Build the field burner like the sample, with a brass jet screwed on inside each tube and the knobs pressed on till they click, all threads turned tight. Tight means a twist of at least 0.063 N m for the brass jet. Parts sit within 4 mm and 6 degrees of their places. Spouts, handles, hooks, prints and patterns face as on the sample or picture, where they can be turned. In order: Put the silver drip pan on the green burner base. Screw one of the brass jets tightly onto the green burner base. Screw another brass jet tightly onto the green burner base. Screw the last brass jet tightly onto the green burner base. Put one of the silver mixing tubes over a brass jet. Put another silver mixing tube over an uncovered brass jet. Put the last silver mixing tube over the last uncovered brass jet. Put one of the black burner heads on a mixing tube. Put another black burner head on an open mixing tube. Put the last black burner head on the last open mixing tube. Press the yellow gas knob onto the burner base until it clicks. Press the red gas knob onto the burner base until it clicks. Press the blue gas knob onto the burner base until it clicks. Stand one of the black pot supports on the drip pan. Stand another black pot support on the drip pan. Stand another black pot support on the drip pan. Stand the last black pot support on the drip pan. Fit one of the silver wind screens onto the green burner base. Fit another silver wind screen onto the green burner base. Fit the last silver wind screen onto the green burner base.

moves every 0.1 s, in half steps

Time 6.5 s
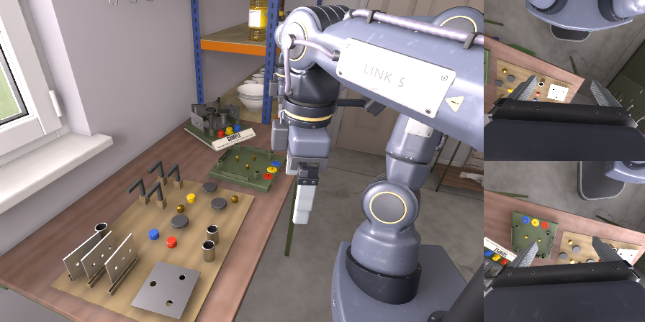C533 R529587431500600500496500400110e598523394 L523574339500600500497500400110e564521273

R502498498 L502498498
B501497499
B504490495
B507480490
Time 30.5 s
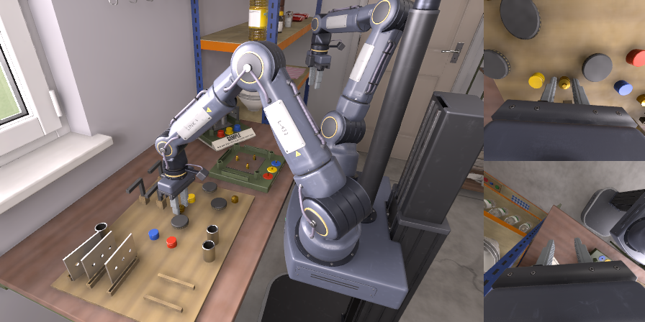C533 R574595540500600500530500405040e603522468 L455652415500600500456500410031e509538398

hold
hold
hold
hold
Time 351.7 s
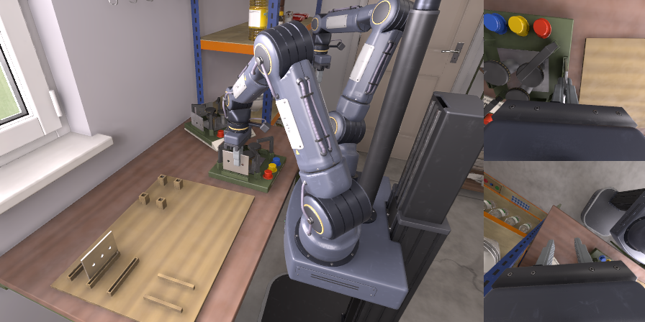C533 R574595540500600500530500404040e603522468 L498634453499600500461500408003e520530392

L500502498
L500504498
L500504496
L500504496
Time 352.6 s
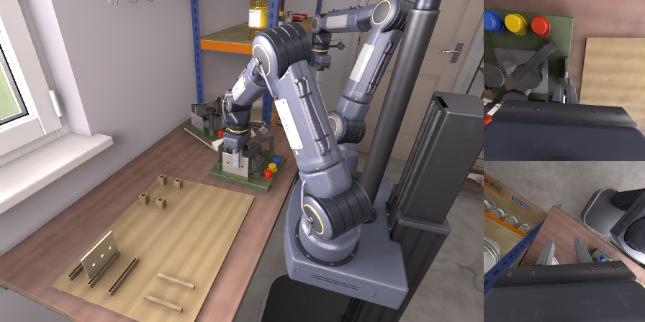C533 R574594540500600500530500404040e603522468 L498636453500600500461500408003e519531394

hold
hold
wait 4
L500500498
hold
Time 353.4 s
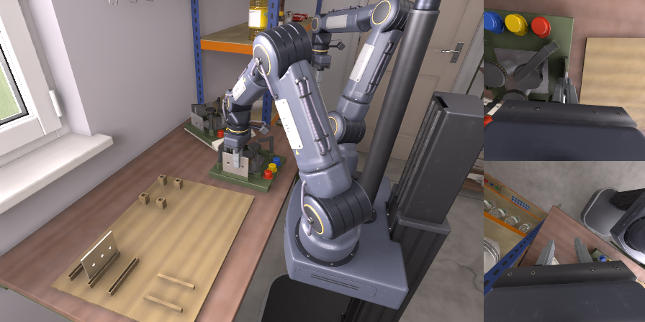C533 R574594540500600500530500404040e603522468 L498636453500600500461500408003e519531393

L500502498
L502502500
hold
hold
L500498500
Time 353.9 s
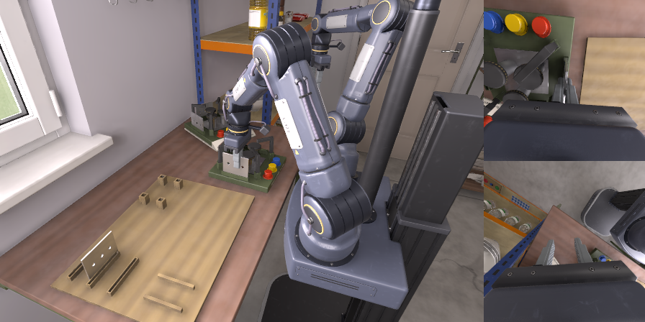C533 R574595540500600500530500404040e603522468 L498637453499600500461500408003e519531394

L500498500
L502500498
L502504496
L502506496
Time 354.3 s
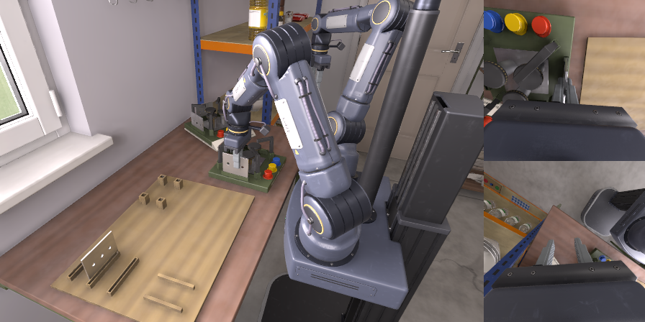C533 R574595540500600500530500404040e603522468 L498637453499600500461500408003e519531394

L500508496
L500508498
L502510498
L502510498
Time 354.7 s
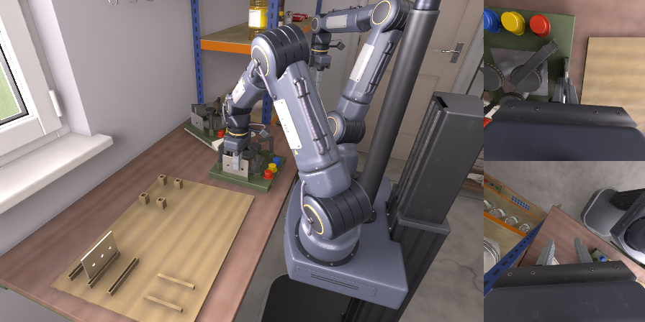C533 R574595540500600500530500404040e603522468 L498639453499600500461500408003e519532395

L502506498
L500502496
hold
hold
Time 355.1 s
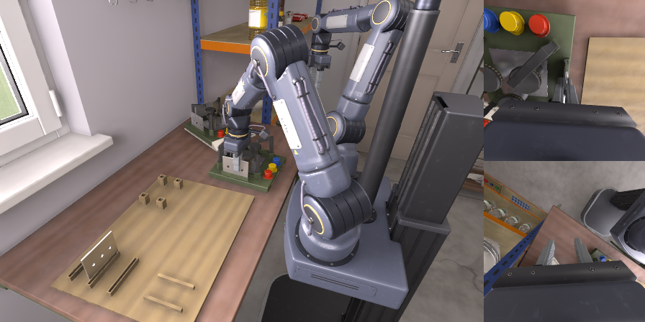C533 R574595540500600500530500404040e603522468 L498640453500600500461500408003e518532395

L500498498
hold
hold
hold
L502498498500500500516
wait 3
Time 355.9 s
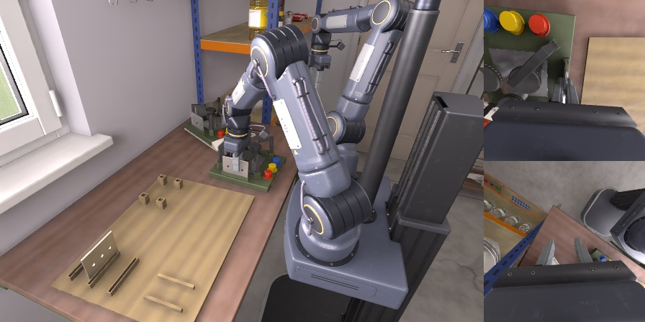C533 R574595540500600500530500404040e603522468 L498640453499600500461500408012e519532396

hold
hold
L502496496
L502482496
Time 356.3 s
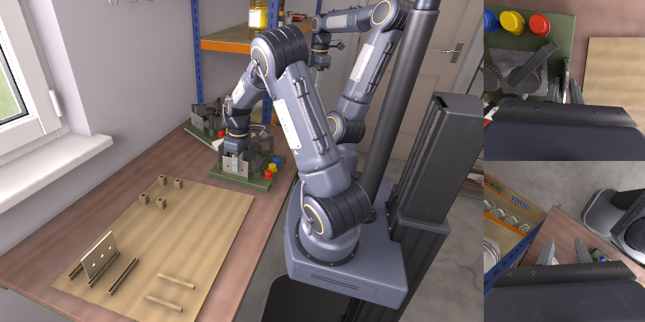C533 R574595540500600500530500404040e603522468 L498640453499600500461500408019e519532395

L502464496
L500440498500498500500
L498430494500492500500
L485448481500484500500
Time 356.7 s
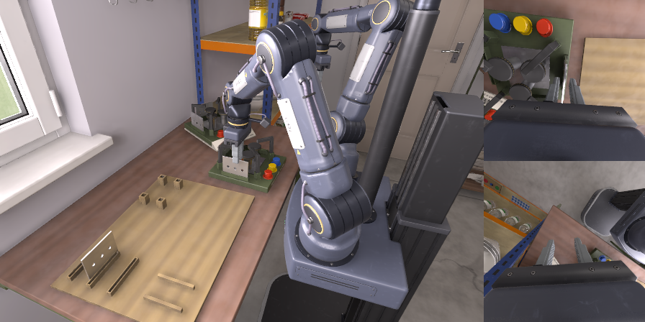C533 R574595540500600500530500404040e603522468 L498629453499600500463500407019e521529390

L470470463500476500500
L451486444500470500500
L437496431500464500500
L431500425500462500500
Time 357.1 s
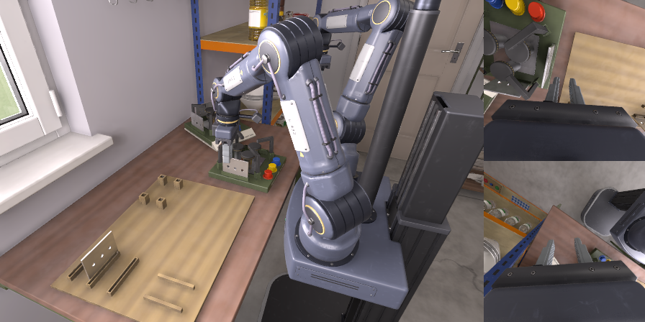C533 R574595540500600500530500404040e603522468 L488625442499600500483500401019e521527383

L431498423500462500500
L433498423500464500500
L430500421500462500500
L433500425500462500500
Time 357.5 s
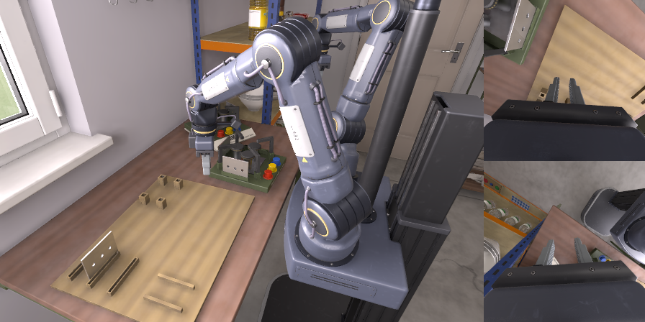C533 R574594540500600500530500404040e603522468 L474625426500600500511500401019e519527376

L433498427500464502500
L433498425498462502500
L433498425498462500500
L433498427500464500500
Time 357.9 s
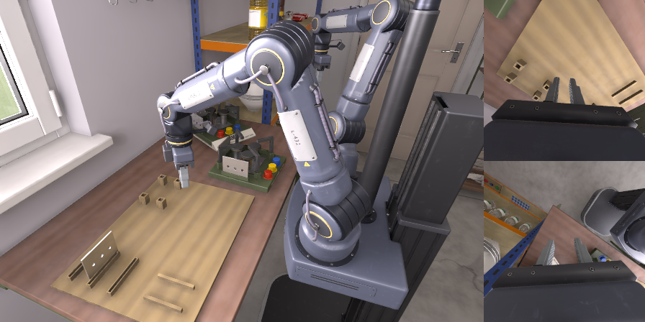C533 R574594540500600500530500404040e603522468 L459625411500600499538499407019e515528372

L431500423500462500500
L433500425500462500500
L433498425500462502500
L431498423500462502500
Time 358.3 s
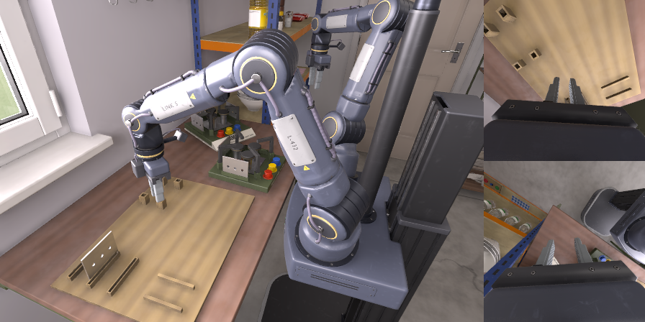C533 R574594540500600500530500404040e603522468 L444625395500600500562500422019e510531370

L433498425500462500500
L433500427500464500500
L433498427500464500500
L433498425500462502500
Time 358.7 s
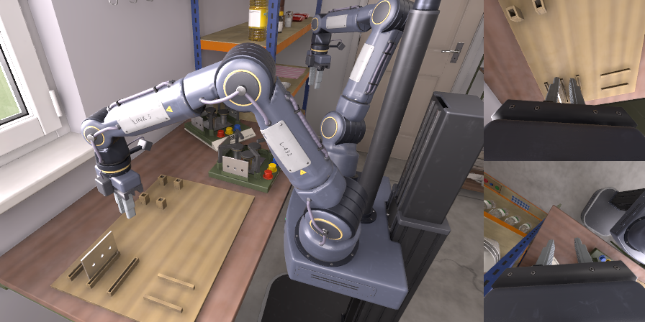C533 R574594540500600500530500404040e603522468 L430625379501600500581499441019e501536369

L437500429500464502500
L451510444500470500500
L466518461500474500500
L483522481500482502500
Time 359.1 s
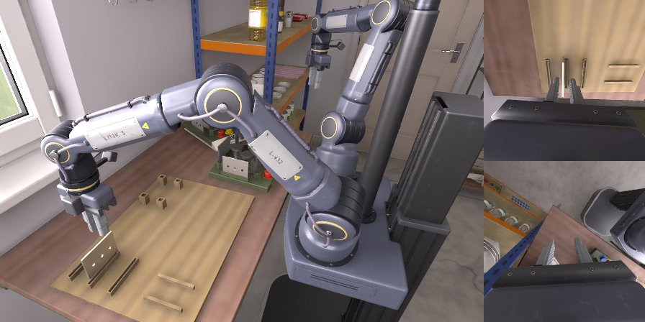C533 R574594539500600500530500404040e603522468 L419627367501600500592499462019e493543367

L496520492500490502500
L502514498
L502506500
hold
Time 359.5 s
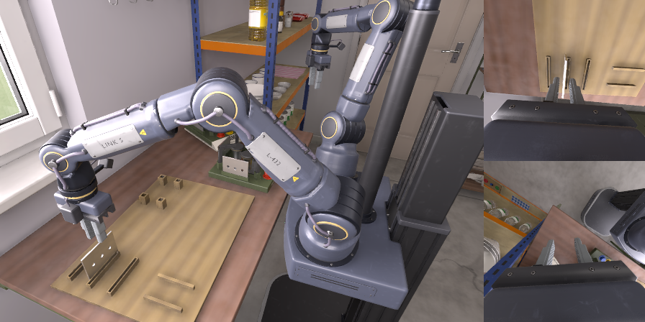C533 R574594539500600500530500404040e603522468 L418630366500600500594500466019e492545367

hold
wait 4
L502498502
hold
hold
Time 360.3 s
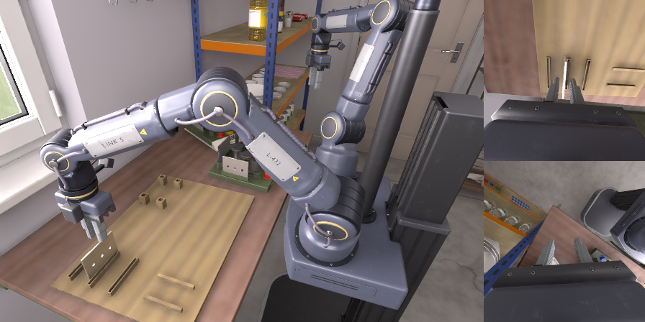C533 R574594539500600500530500404040e603522468 L418630366500600500594500466019e492544367

L502500498
hold
L502508500
L502520500500498500500
L502534500
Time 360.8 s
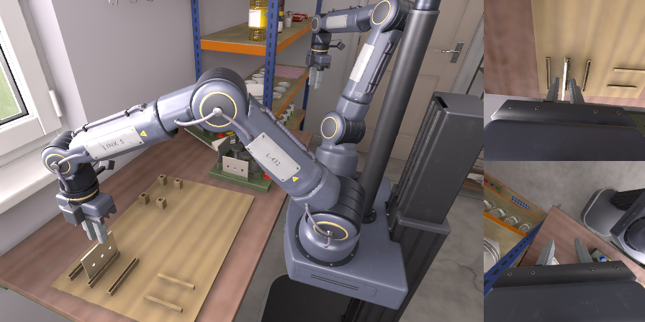C533 R574594539500600500530500404040e603522468 L418632366500600500594500466019e491545368

L502542500
L504544500
L502542500
L502530500
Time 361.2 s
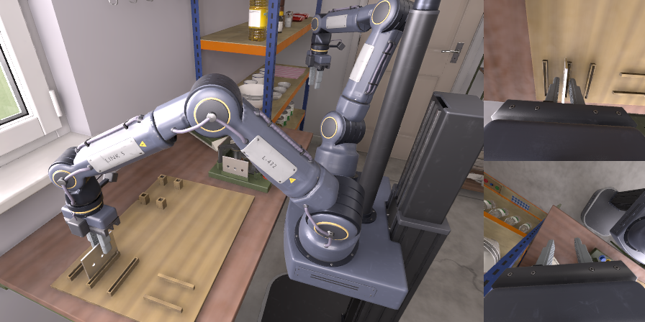C533 R574594539500600500530500404040e603522468 L418641366500600500594500467019e489548368

L502518500
L502508500
hold
L502500500
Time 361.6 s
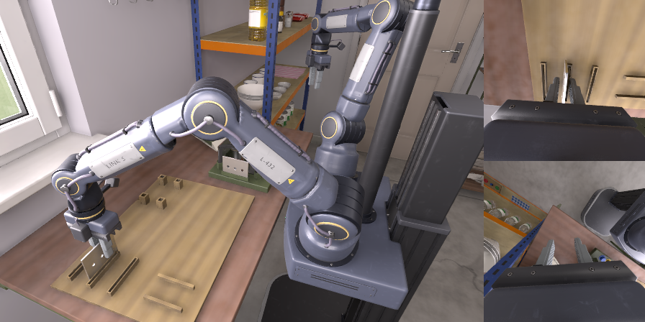C533 R574594539500600500530500404040e603522468 L419644366500600500594500467019e488549368

L502498498500500500481
hold
hold
hold
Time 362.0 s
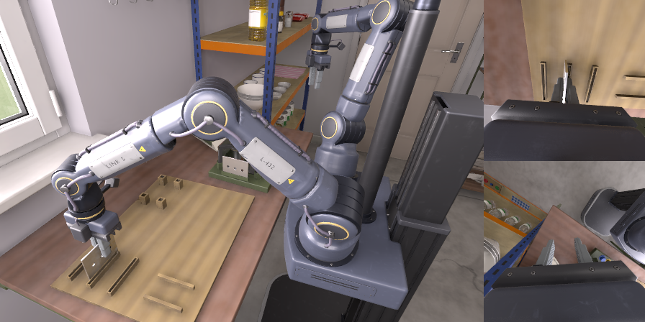C533 R574594539500600500530500404040e603522468 L419644366500600500594500467004e488549368

hold
hold
L502496500
L502482502500504500500
L508466508500508500500
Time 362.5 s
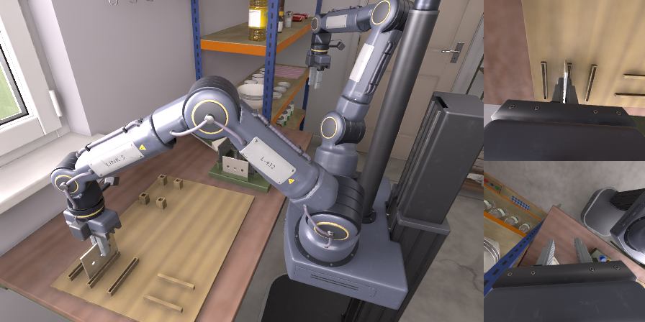C533 R574594539500600500530500404040e603522468 L419642367500600500594500465003e488549368

L523462527500514500500
L540468548500518500500
L555470570500522500500
L566472583500526500500
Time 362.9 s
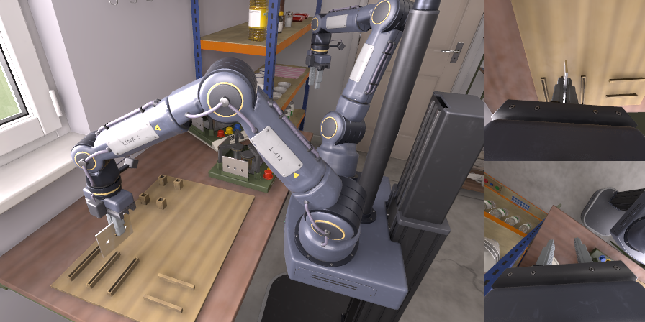C533 R574594539500600500530500404040e603522468 L427636378500600500588500452003e495541370

L570474585500528500500
L570476587500526500500
L570474587500526500500
L568474585500526500500
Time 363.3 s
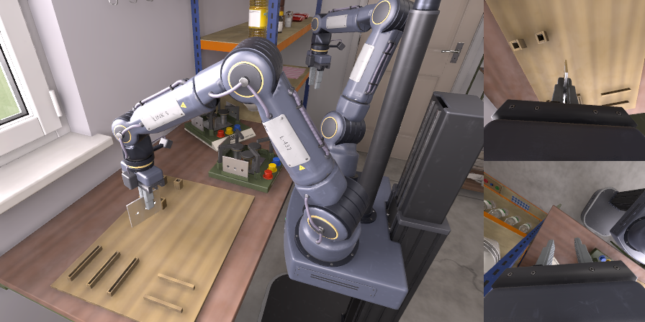C533 R574594540500600500530500404040e603522468 L442630397500600500577500436003e505534374

L570474587500528498500
L568476585500528498500
L568476585500526500500
L568474585500526500500
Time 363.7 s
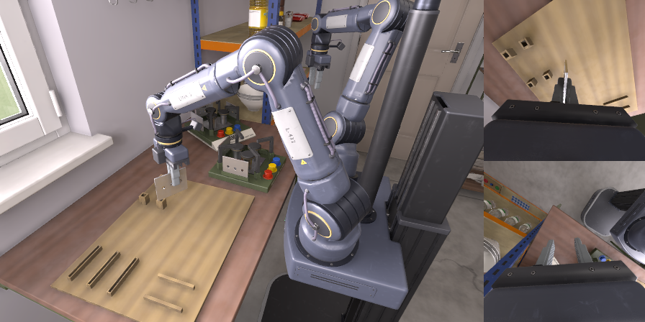C533 R574594540500600500530500404040e603522468 L456625416500600499562500422003e513530378

L568474585502526500500
L570474587502528500500
L570474585500528500500
L568474583500526498500
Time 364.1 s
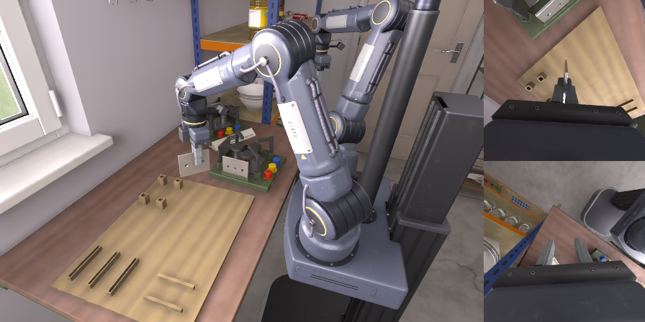C533 R574594540500600500530500404040e603522468 L470620435499600499545500411003e519528383

L568474585500526498500
L568474585502526500500
L568474583502526500500
L570474585500528500500
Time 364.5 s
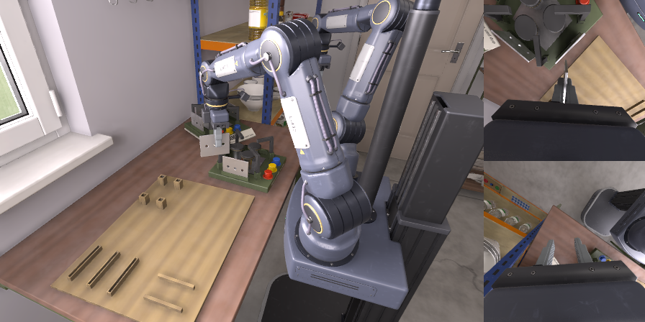C533 R574595540500600500530500404040e603522468 L484615453500600500527500404003e522528390

L568476585500526500500
L570474587500526500500
L570474585502528500500
L566476581502528500500
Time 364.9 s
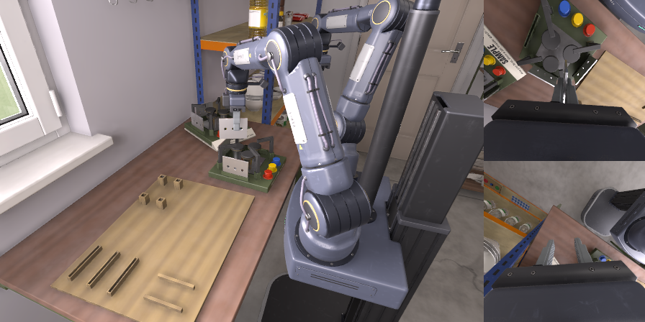C533 R574595540500600500530500404040e603522468 L498610472500600500507500400003e526531401

L568478583502528500500
L568484585500528500500
L566502581500532500500
L559526573502534500500
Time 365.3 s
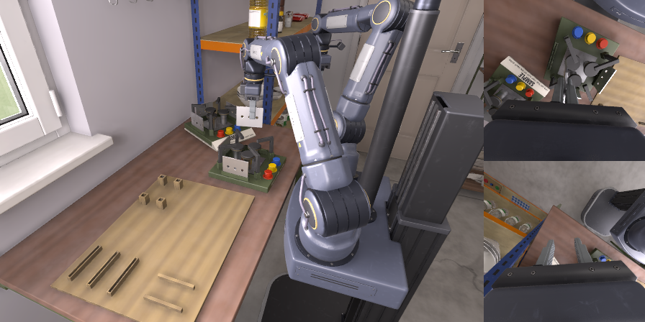C533 R574595540500600500530500404040e603522468 L512609491500600499484499401003e530538414

L547558556502536500500
L534584539502536500500
L517594519500526500500
L506586506500516500500
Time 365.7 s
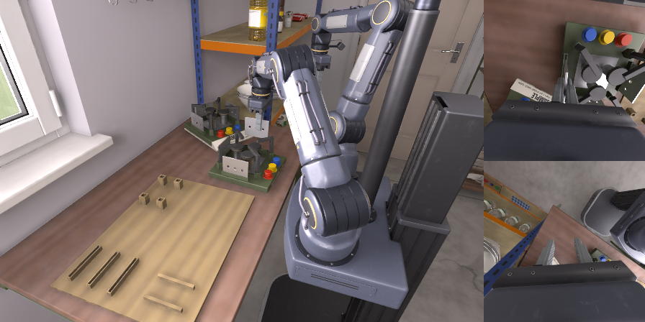C533 R574595540500600500530500404040e603522468 L517626498500600499463499407003e530545424

L502560500502508500500
L502528498
L502512496
L500508496
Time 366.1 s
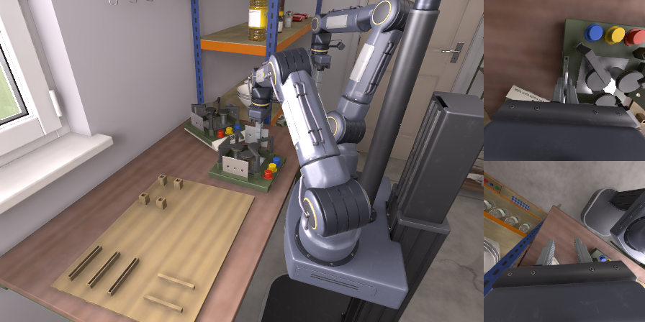C533 R574594540500600500530500404040e603522468 L518633498500600500461500408003e530547425

L500504498
L500502498
hold
hold
L502498498
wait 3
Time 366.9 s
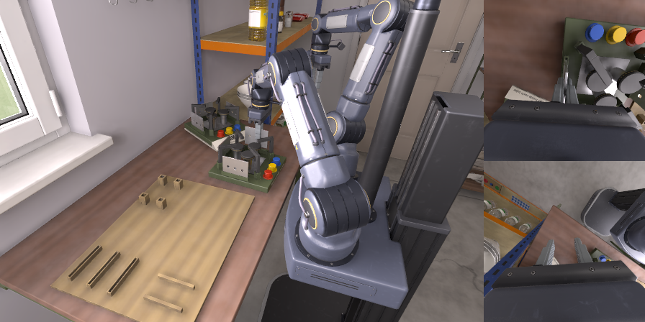C533 R574595540500600500530500404040e603522468 L518634498500600500461500408003e529548426

L502500496
L504502496
L504502496
L504504496
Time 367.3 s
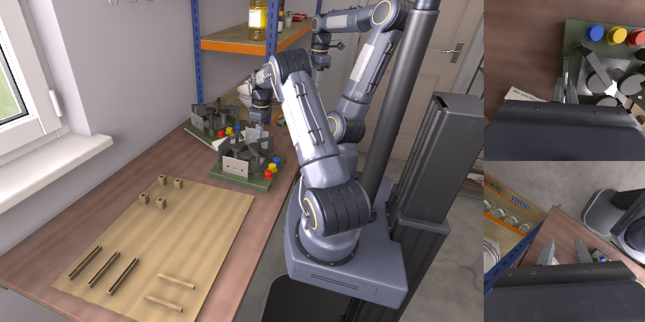C533 R574595540500600500530500404040e603522468 L518635498500600500461500408003e530548426

L502504496
L502504498
L502504498
L502506498
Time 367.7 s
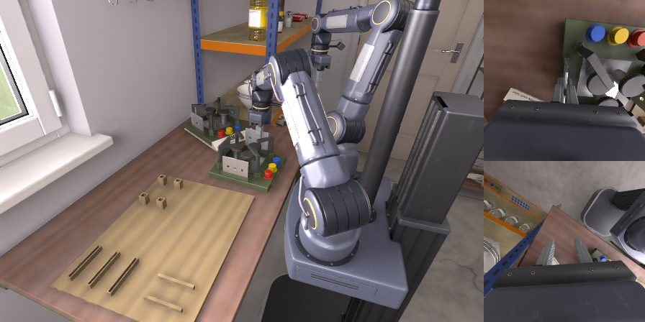C533 R574595540500600500530500404040e603522468 L518636498500600500461500408003e530548426

L500506496
L502498498
hold
L500498498
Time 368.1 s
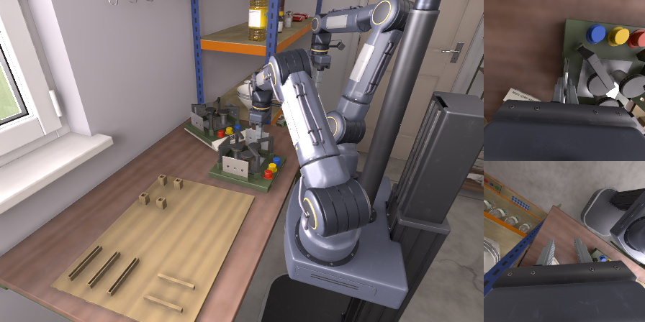C533 R574595540500600500530500404040e603522468 L518636498500600500461500408003e530548426

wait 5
L502500496
hold
L500500496
hold
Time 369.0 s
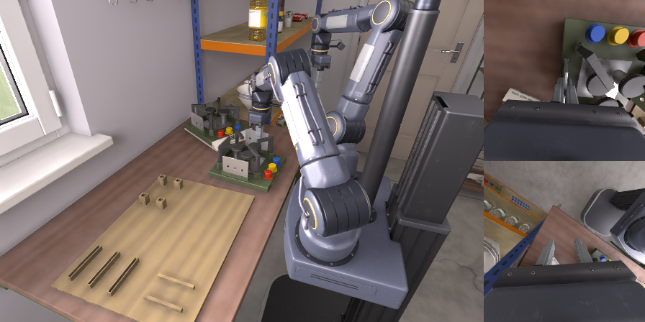C533 R574595540500600500530500404040e603522468 L518637498500600500461500408003e529548426

hold
L500498496
hold
L500500496
L500502498
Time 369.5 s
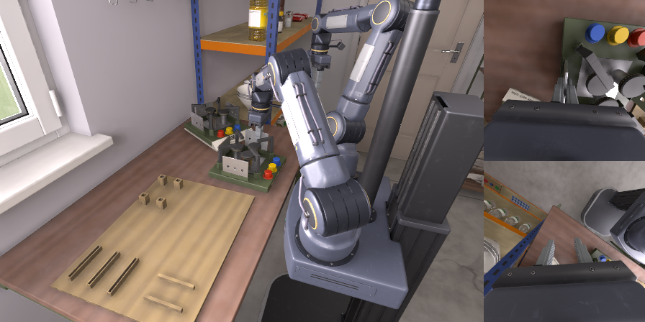C533 R574595540500600500530500404040e603522468 L518637498500600500461500408003e529548426

L502504498
L502506498
L502508498
L502508498
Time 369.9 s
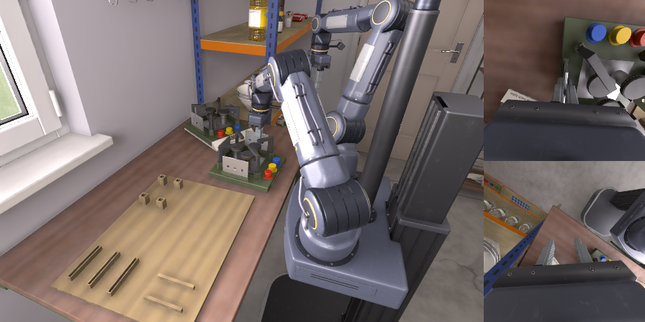C533 R574595540500600500530500404040e603522468 L518638498500600500461500408003e529549426

L502510498
L502510498
L500508498
hold
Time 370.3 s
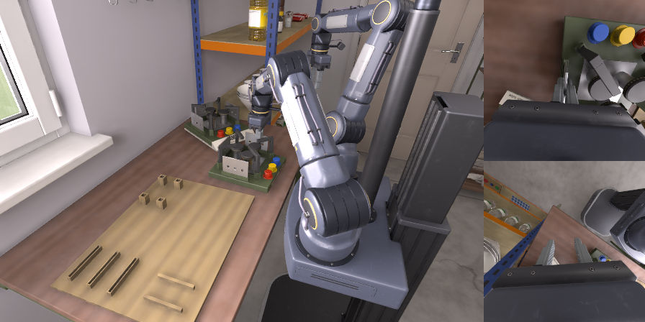C533 R574594540500600500530500404040e603522468 L518640498500600500461500408003e529549427

hold
L502498498
hold
hold
hold
L500498498500500500516
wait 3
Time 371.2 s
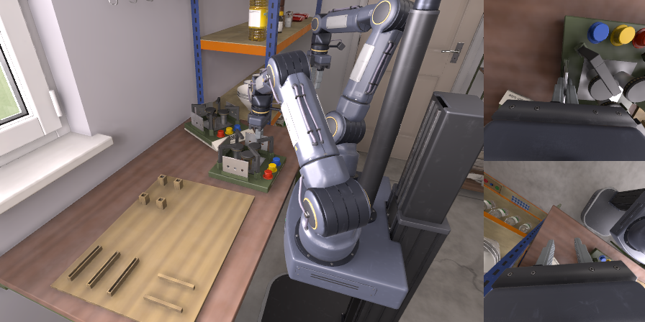C533 R574594540500600500530500404040e603522468 L518640498500600500461500408004e529550427

hold
hold
L502494498
L502480496
